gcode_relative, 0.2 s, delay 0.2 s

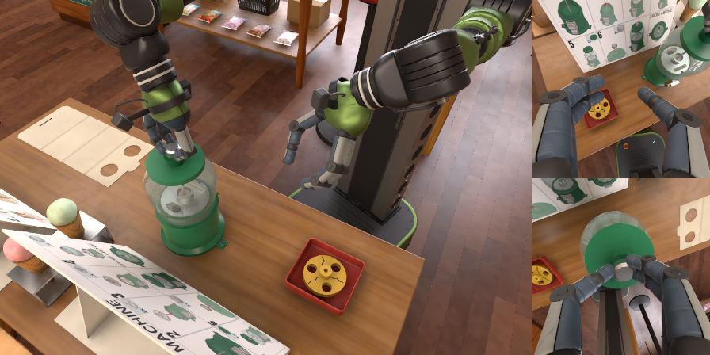R 674 -29 1042, 1 -15 -99, 7 -99 15, 17, tips 0 -17 143, 12 14 145, -12 20 146. L 557 178 1072, 61 -12 -79, -19 -98 0, 44, tips 0 31 145, 12 -30 147, -12 -30 147. Base. Camera 873 438 1502, -45 -49 -75, -74 67 0

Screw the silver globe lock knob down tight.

T1 G91 G1 X0.0 Y0.1 Z0.7 A0.3 B0.2 C-1.4 S0.0
T1 M100 (thumb) 0.0 1.4 -2.5
T1 M100 (index) 0.0 -1.1 -0.8
T1 M100 (middle) 0.0 3.7 3.9
T2 G91 G1 X0.2 Y-0.4 Z-0.1 A0.0 B0.0 C0.0 S44.0
